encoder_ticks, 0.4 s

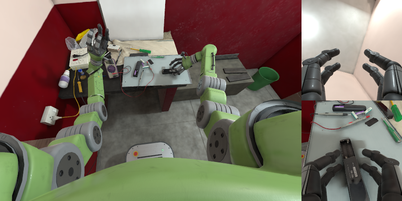R joints 23 45 16 27 89 -117 31, 668 -241 761, 18 74 -65, 97 -23 1, 45, tips 18 -31 147, 18 30 147, -18 31 146, -18 -31 147. L joints 9 35 5 50 -64 110 -7, 631 162 1086, 6 -47 88, 93 -29 -22, 52, tips 18 34 147, 18 -34 147, -18 -34 147, -18 34 147. Torso joints 560. Camera 98 -8 1387, 46 -6 -89, -12 -99 0
2311,2558,2226,2356,3056,715,2397,45,18,-31,147,18,30,147,-18,31,146,-18,-31,147,2147,2447,2107,2615,1323,3303,1966,52,18,34,147,18,-34,147,-18,-34,147,-18,34,147,560

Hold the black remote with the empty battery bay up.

2310,2561,2222,2354,3054,718,2395,32,18,-26,146,18,25,146,-18,26,146,-18,-27,146,2147,2447,2106,2614,1323,3303,1966,52,18,34,147,18,-34,147,-18,-34,147,-18,34,147,560
